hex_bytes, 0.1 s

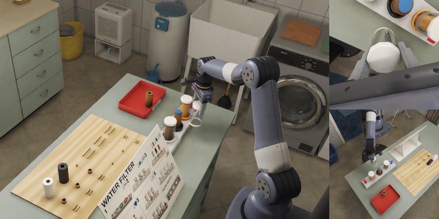R 254 1005 1245, 0 100 0, -34 0 94, 55. Base. Camera 1198, 7 64 77, 99 -10 0

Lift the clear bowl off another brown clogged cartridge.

7A27AF89A8008018D1965800800800
